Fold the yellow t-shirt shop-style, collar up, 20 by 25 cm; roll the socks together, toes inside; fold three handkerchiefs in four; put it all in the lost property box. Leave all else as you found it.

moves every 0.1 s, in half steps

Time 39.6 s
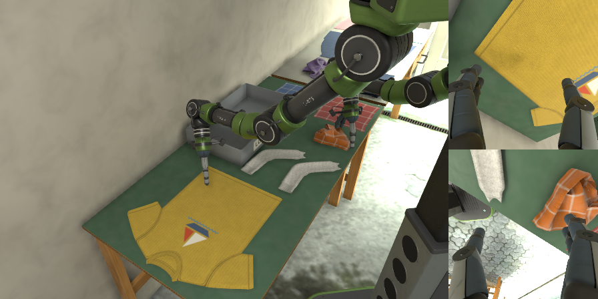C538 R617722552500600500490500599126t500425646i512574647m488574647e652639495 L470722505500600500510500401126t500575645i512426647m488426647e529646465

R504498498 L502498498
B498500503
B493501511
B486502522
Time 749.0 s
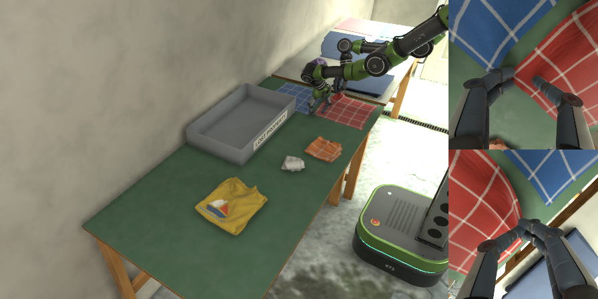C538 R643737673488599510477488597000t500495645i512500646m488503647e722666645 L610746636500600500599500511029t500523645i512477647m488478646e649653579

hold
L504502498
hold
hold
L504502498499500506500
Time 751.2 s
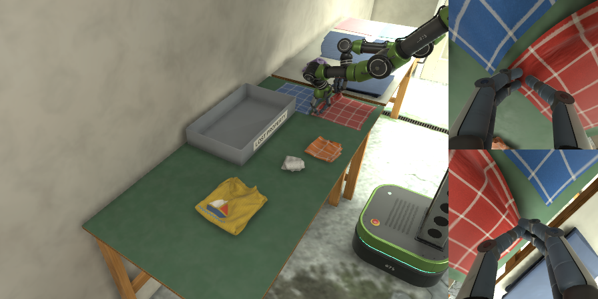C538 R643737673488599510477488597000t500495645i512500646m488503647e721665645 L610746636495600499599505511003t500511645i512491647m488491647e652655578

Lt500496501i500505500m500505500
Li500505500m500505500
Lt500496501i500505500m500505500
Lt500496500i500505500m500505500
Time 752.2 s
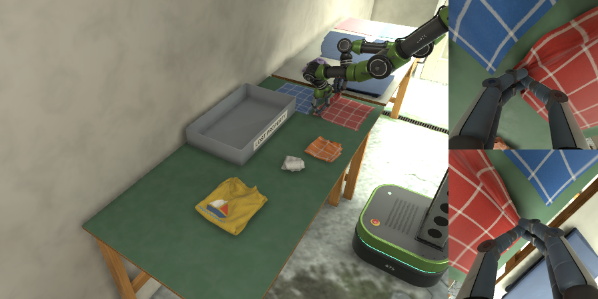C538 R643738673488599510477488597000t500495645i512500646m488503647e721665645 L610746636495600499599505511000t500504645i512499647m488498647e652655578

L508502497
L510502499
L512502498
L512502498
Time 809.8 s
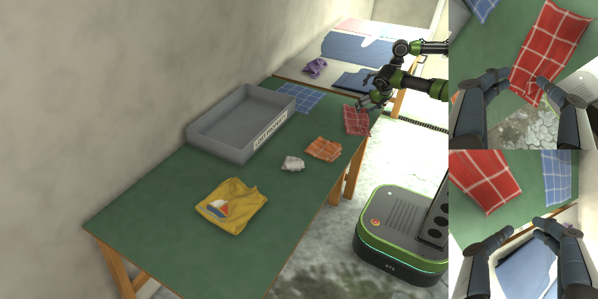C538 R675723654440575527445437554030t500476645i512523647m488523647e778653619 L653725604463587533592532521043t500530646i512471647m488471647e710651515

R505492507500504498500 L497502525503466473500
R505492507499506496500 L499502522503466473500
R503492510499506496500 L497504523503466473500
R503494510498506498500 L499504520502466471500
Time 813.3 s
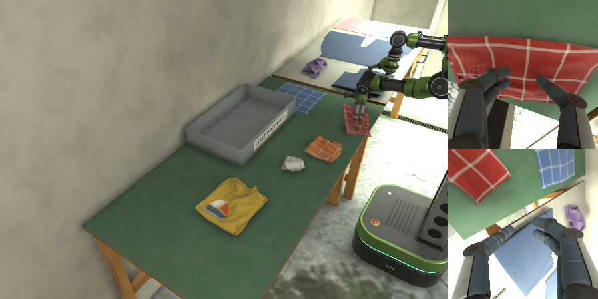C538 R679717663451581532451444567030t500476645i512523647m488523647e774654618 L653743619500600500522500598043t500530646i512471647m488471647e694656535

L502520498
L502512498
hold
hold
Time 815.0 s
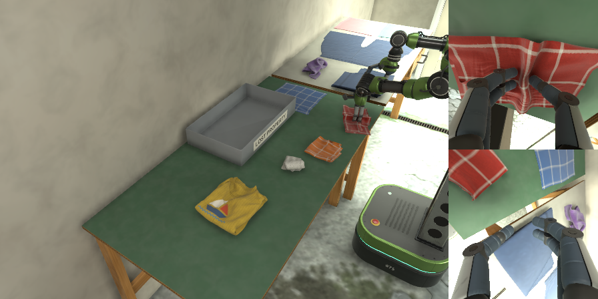C538 R679717663451581532451444567030t500476645i512523647m488523647e774654618 L653746619500600501522499598018t500518645i512483646m488482646e693656536

Lt500496501i500504501m500504501
Lt500496501i500504501m500504501
Lt500496500i500504500m500504500
Lt500495500i500505500m500505500
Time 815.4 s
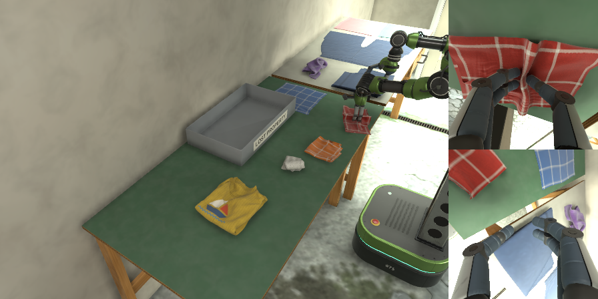C538 R679717663451581532451444567030t500476645i512523647m488523647e774654618 L653746619500600501522499598009t500513645i512487647m488487647e693656536

Lt500495500i500505500m500505500
Lt500496500i500505500m500504500
Lt500496500i500505500m500505500
Lt500495500i500505500m500505500
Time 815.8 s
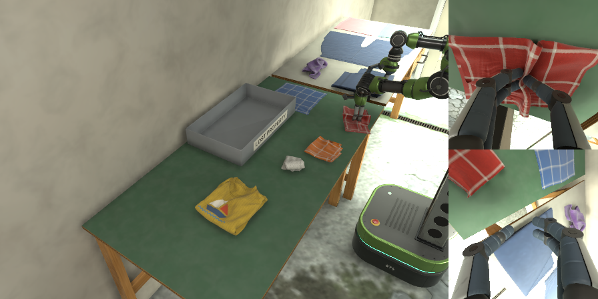C538 R679717663451581532451444567030t500476645i512523647m488523647e774654618 L653746619500600501522499598000t500509646i512492647m488491647e693656536

Lt500501500i500505500m500505500
Lt500501500i500501500m500506500
Li500501499m500507499
Lm500506499
Lt500494498i500506498m500504498
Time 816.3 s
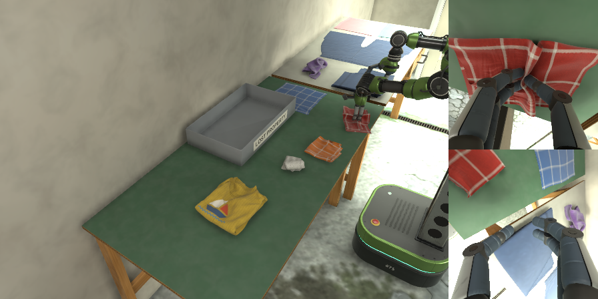C538 R679717663451581532451444567030t500476645i512523647m488523647e774654618 L653746619500600500522500598000t500510646i512492647m488495647e693656536

Lt500488495i500510496m500508496
Lt500484492i500514494m500511494
hold
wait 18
L504494498
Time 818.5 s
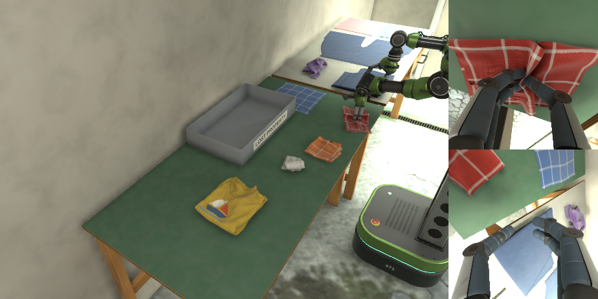C538 R679717663451581532451444567030t500476645i512523647m488523647e774654618 L653746619500600500522500598000t500508645i512494646m488496646e693656536

L504482498
L504470498
L502462498
L502460498
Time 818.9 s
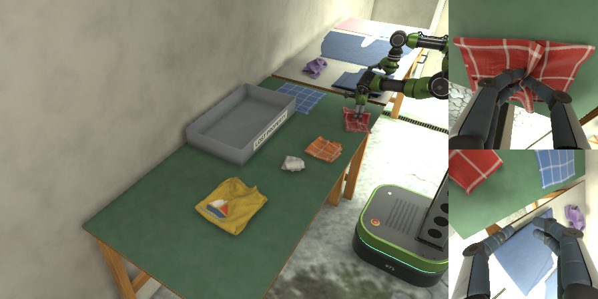C538 R679717663451581531451444567030t500476645i512523647m488523647e774654618 L653743619500600500522500598000t500508645i512494646m488496646e694656535

L500460498
L502460498
L502460498
L502458500501500504500
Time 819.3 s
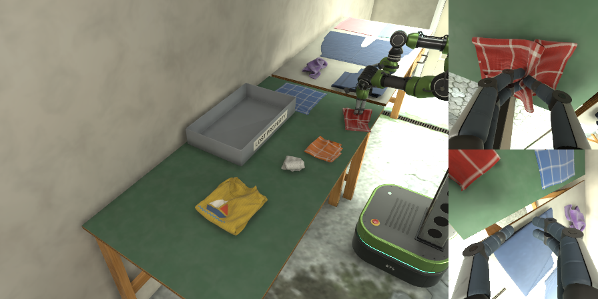C538 R679717663451581532451444567030t500476645i512523647m488523647e774654618 L653736619500600500522500598000t500508645i512494646m488496646e695656533

L500456500503502506500
L498456500505504507500
L496456499505504507500
L496456499505504509500
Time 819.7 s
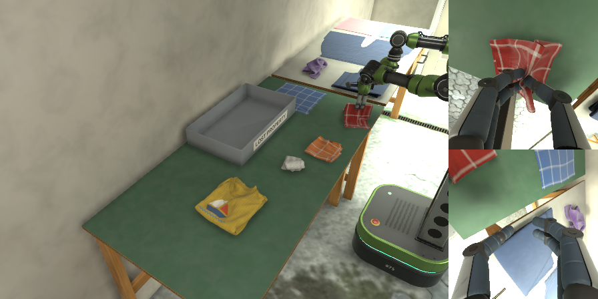C538 R679717663451581532451444567030t500476645i512523647m488523647e774654618 L653729619496600502523499597000t500508645i512494646m488496646e697655530

L494454501505504509500
L492454501507504509500
L490454501507504507500
L488452502505504507500
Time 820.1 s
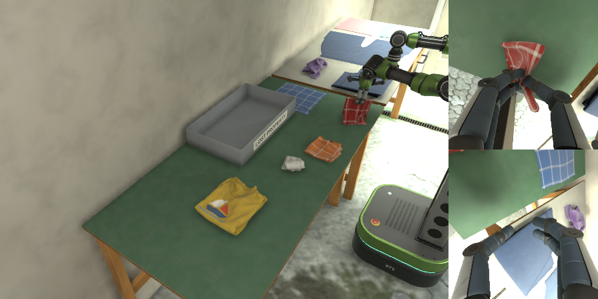C538 R679717663451581532451444567030t500476645i512523647m488523647e774654618 L651722620492599506526496597000t500508645i512494646m488496646e699655528

L488452502505504509500
L486450502505504509500
L488452502505504509500
L490464501
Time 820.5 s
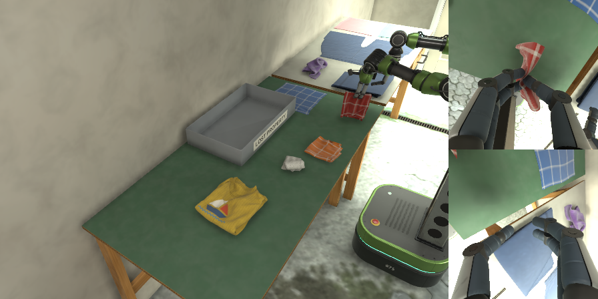C538 R679717663451581532451444567030t500476645i512523647m488523647e774654618 L649714620487599509528495596000t500508645i512494646m488496646e699655527

hold
hold
hold
hold
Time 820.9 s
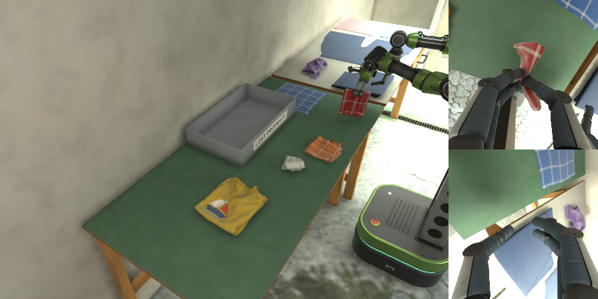C538 R679717663451581532451444567030t500476645i512523647m488523647e774654618 L648712620486598510529494596000t500508645i512494646m488496646e700655527

hold
hold
hold
hold
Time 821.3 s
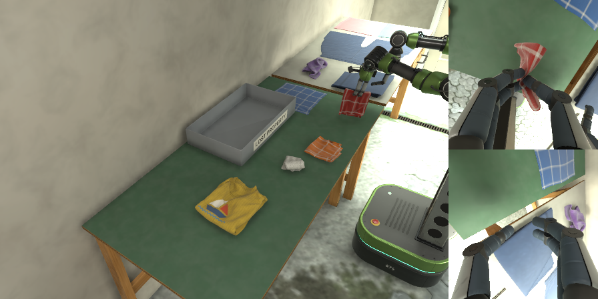C538 R679717663451581532451444567030t500476645i512523647m488523647e774654618 L648712620486598510529494596000t500508645i512494646m488496646e700655527

hold
hold
hold
hold
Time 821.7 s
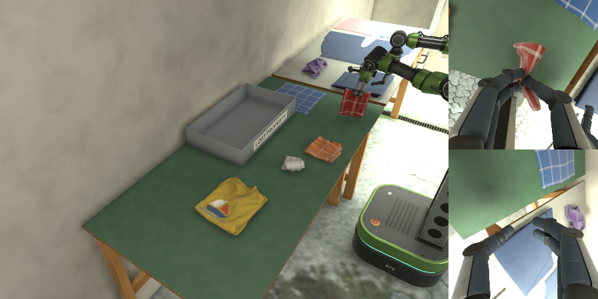C538 R679717663451581532451444567030t500476645i512523647m488523647e774654618 L648712620486598510529494596000t500508645i512494646m488496646e700655527

hold
hold
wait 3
L490496497501510506500
L475494493499522510500
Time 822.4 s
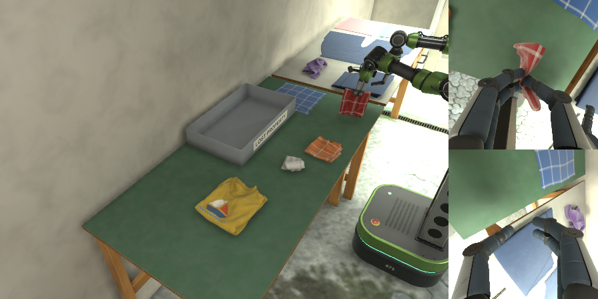C538 R679717663451581532451444567030t500476645i512523647m488523647e774654618 L647712620485598510531495595000t500508645i512494646m488496646e700655527

L464492490498530514500
L460492489498532516500
L461492491498532516500
L461492491498532516500
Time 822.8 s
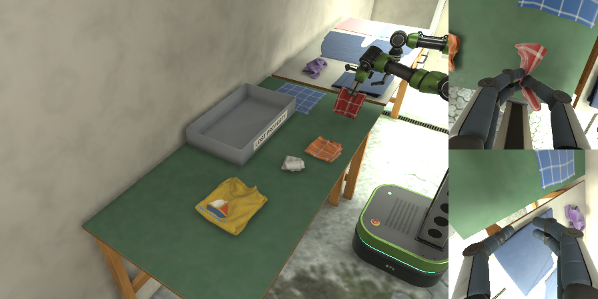C538 R679717663451581532451444567030t500476645i512523647m488523647e774654618 L641711619478597513548499588000t500508645i512494646m488496646e699655529

L461492491498532516500
L460494489498532514500
L460494489496532517500
L460494489496532517500
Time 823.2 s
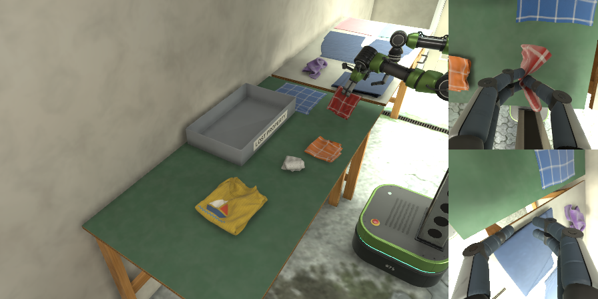C538 R679717663451581532451444567030t500476645i512523647m488523647e774654618 L634710618472595516562505578000t500508645i512494646m488496646e698655532

L462494491496534517500
L462494491498534516500
L462496491498532516500
L462496489498532516500
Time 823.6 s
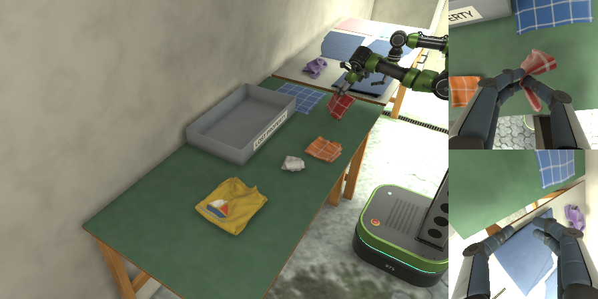C538 R679717663451581532451444567030t500476645i512523647m488523647e774654618 L627709616467592521575512565000t500508645i512494646m488496646e696656534

L464498489496532515500
L464496489496532515500
L462496491498532516500
L464498490498532516500
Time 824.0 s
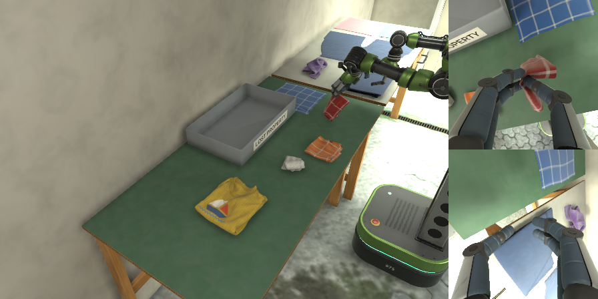C538 R679717663451581532451444567030t500476645i512523647m488523647e774654618 L621709615463590525584520550000t500508645i512494646m488496646e693656537

L464500490494532519500
L466498490491530521500
L464498490489528524500
L467500492489528526500
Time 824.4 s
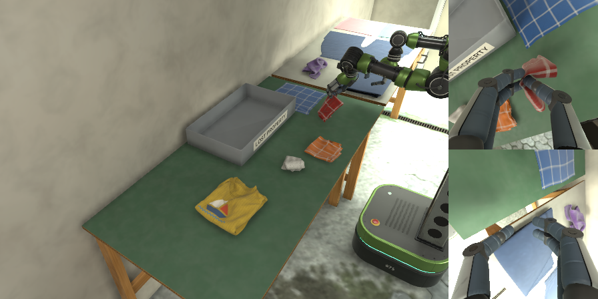C538 R679717663451581532451444567030t500476645i512523647m488523647e774654618 L615709614458586528588532534000t500508645i512494646m488496646e691656539

L467500492489528526500
L467500492487528526500
L467500492487528526500
L467500492487528526500
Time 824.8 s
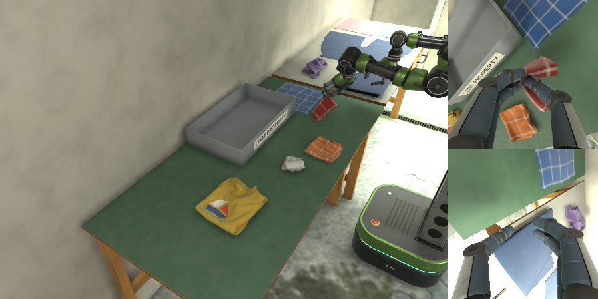C538 R679717663451581532451444567030t500476645i512523647m488523647e774654618 L609709613450581530587547517000t500508645i512494646m488496646e690656540

L467502492489530526500
L466502490489528524500
L468502490489528524500
L468502490487528526500
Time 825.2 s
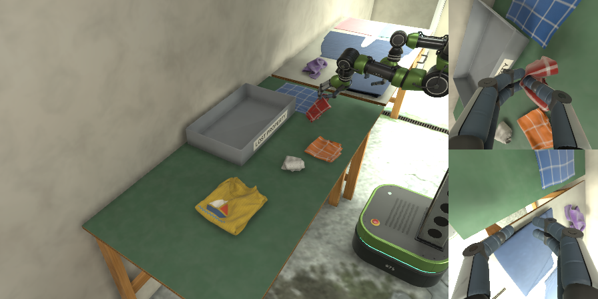C538 R679717663451581532451444567030t500476645i512523647m488523647e774654618 L603709612445576534581559501000t500508645i512495646m488496646e689656540

L469502492487528526500
L467504492487528526500
L467504492489528526500
L469504492489528526500
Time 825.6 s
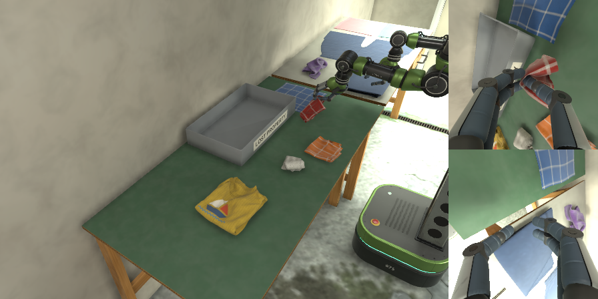C538 R679717663451581532451444567030t500476645i512523647m488523647e774654618 L597710611440570539570569484000t500508645i512495646m488496646e688656541

L469504492489528526500
L471506492487528526500
L469506492487528526500
L471506492489528524500
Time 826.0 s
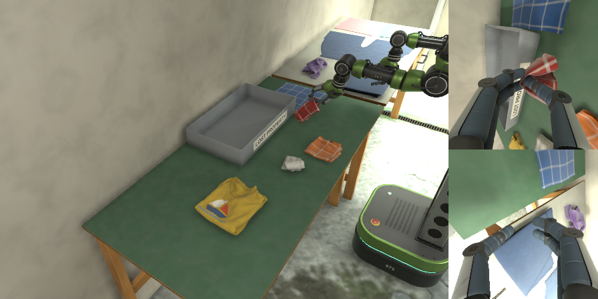C538 R679717663451581532451444567030t500476645i512523647m488523647e774654618 L592711610437564544556577469000t500508645i512495646m488496646e688656541

L479502493492520517500
hold
L498498498
hold
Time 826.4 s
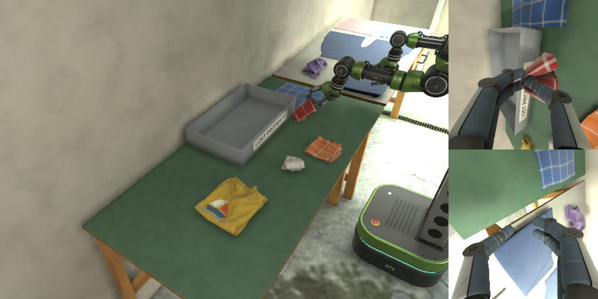C538 R679717663451581532451444567030t500476645i512523647m488523647e774654618 L590711609437562547549579463000t500508645i512495646m488496646e687656541

hold
hold
hold
hold
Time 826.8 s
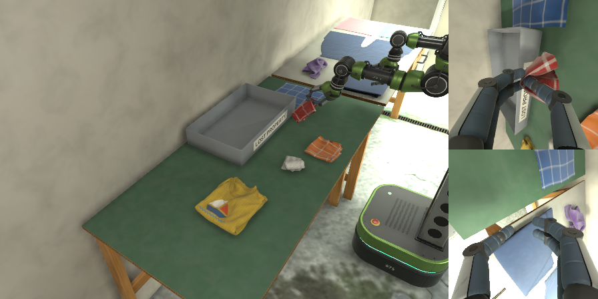C538 R679717663451581532451444567030t500476645i512523647m488523647e774654618 L590711609437561547549579463000t500508645i512495646m488496646e687656541

hold
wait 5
L505510495
L509520493
L513530490500500502500
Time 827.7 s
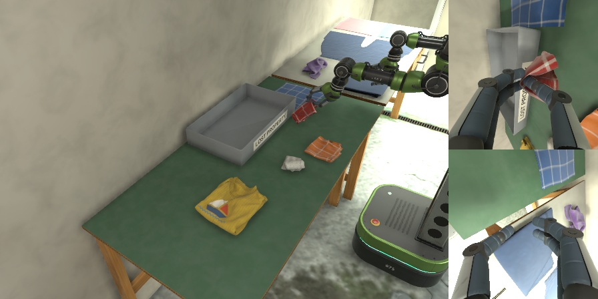C538 R679717663451581532451444567030t500476645i512523647m488523647e774654618 L590713609436561547549579463000t500508645i512495646m488496646e688656541

L513532490
L515532490502500502500
L515530490502500502500
L513530490
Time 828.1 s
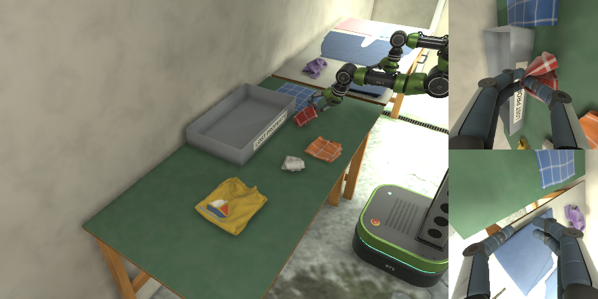C538 R679717663451581532451444567030t500476645i512523647m488523647e774654618 L592718607436560547549580464000t500508645i512495646m488496646e690656540

L513530490502500502500
L513528490
L513528490502500504500
L515528490
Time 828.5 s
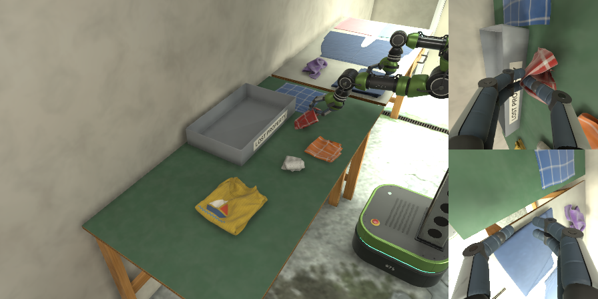C538 R679717663451581532451444567030t500476645i512523647m488523647e774654618 L594723606435559548548581465000t500508645i512495646m488496646e691656538

L513528490
L515526492500500502500
L513526492
L513524492502500502500
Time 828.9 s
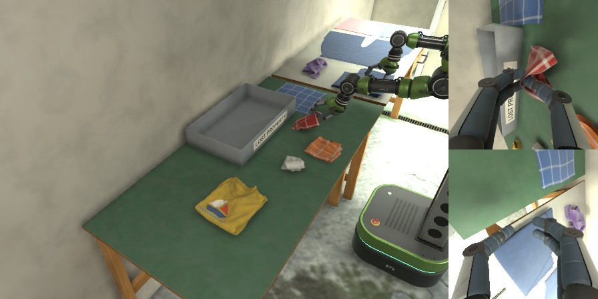C538 R679717663451581532451444567030t500476645i512523647m488523647e774654618 L596727605435558548547581465000t500508645i512495646m488496646e692656538

L513524490502500502500
L513524490
L513524490
L513524490
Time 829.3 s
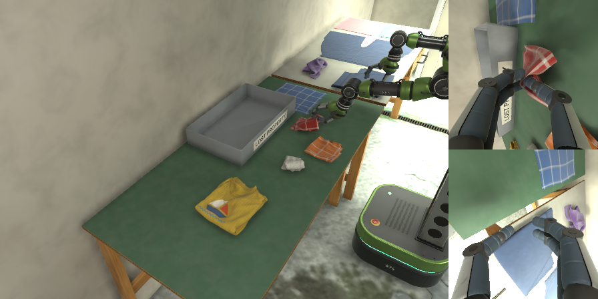C538 R679717663451581532451444567030t500476645i512523647m488523647e774654618 L598732603434557549546582466000t500508645i512495646m488496646e693656537

L513522490
L513522490
L515522490
L515522490
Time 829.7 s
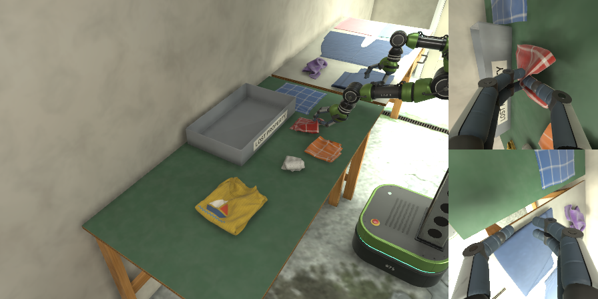C538 R679717663451581532451444567030t500476645i512523647m488523647e774654618 L599736602434557549546582466000t500508645i512495646m488496646e694656536

L513520492
L513520492
L513520492
L513518490
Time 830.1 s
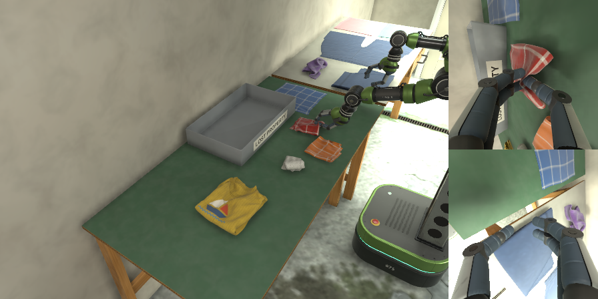C538 R679717663451581532451444567030t500476645i512523647m488523647e774654618 L601739601434557549546582466000t500508645i512495646m488496646e695656536

L513518490
L513518490
L513518492
hold
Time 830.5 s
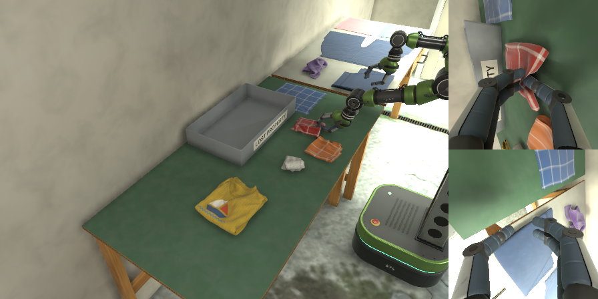C538 R679717663451581532451444567030t500476645i512523647m488523647e774654618 L603742599434557549546582466000t500508645i512495646m488496646e695656536

hold
hold
hold
L502502500
L500504500t500493496i500505497m500504497
